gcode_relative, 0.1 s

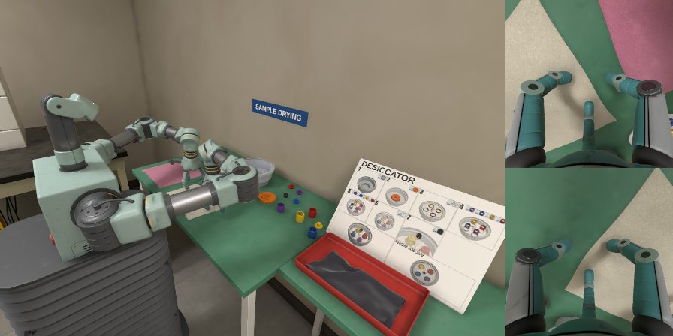R 450 -83 22, -1 -14 -99, 4 99 -14, 60, tips 0 -38 147, 33 19 146, -33 19 146. L 462 160 21, 1 13 -99, 5 99 13, 59, tips 0 38 147, 32 -19 147, -33 -19 147. Base. Camera -3 -817 616, 59 68 -44, 76 -65 3

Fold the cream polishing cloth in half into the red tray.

T1 G91 G1 X0.0 Y0.0 Z-1.0 A0.0 B0.0 C0.0 S59.9
T2 G91 G1 X0.0 Y0.0 Z-1.0 A0.0 B0.0 C0.0 S59.9
